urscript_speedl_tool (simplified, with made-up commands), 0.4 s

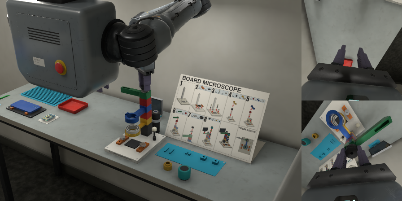R -39 658 1483, 0 100 0, -47 0 89, 35. L -251 736 1654, 0 100 0, -55 0 -84, 38. Base. Camera 914, -1 44 90, 100 2 0

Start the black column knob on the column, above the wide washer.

right: speedl(in_tool([0.001, 0.001, 0.000, 0.00, 0.00, 2.15]), a=5)
right: rq_move(188)
left: speedl(in_tool([0.000, 0.000, 0.000, 0.00, 0.00, 0.00]), a=5)
left: rq_move(151)
set_base([0.000, 0.000, 0.000])
